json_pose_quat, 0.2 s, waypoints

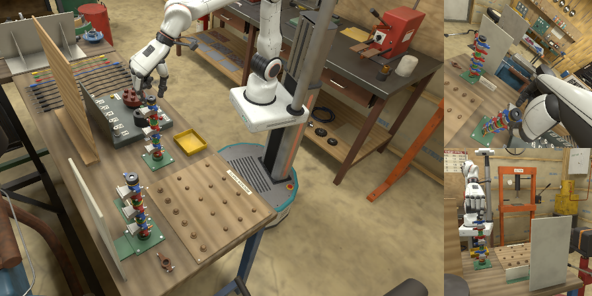R 630 191 331, -1 -1 -100, 95 31 -1, 26, tips 21 33 177, 21 99 178, 9 62 106, -14 57 93, -30 56 85. Base. Camera 755 1105 983, -30 -64 -71, -93 35 8
{"arm": {"position": [0.630, 0.191, 0.331], "rotation": [0.001, -0.586, -0.810, 0.004], "gripper": 0.026, "thumb": [0.021, 0.033, 0.177], "index": [0.021, 0.099, 0.178], "middle": [0.009, 0.062, 0.106], "ring": [-0.014, 0.057, 0.093], "little": [-0.030, 0.056, 0.085]}, "base": [0.000, 0.000, 0.000]}

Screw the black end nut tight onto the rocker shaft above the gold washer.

{"arm": {"position": [0.635, 0.187, 0.327], "rotation": [-0.003, -0.587, -0.810, -0.001], "thumb": [0.021, 0.034, 0.176], "index": [0.021, 0.100, 0.178], "middle": [0.009, 0.061, 0.106], "ring": [-0.014, 0.056, 0.093]}}
